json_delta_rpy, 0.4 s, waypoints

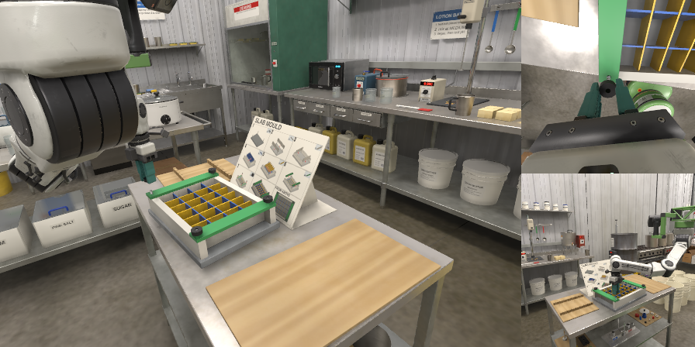R 469 571 147, 0 0 -100, 34 -94 0, 29. Base. Camera 331 -412 526, 46 79 -39, 85 -53 -7

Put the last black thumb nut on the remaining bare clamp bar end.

{"arm": {"position": {"x": -0.6, "y": -0.7, "z": -20.4}, "rotation": {"roll": 0.0, "pitch": 0.0, "yaw": -0.1}, "grip": 0.00}, "base": {"forward": 0.0, "left": -0.1, "turn_left": 0.0}}
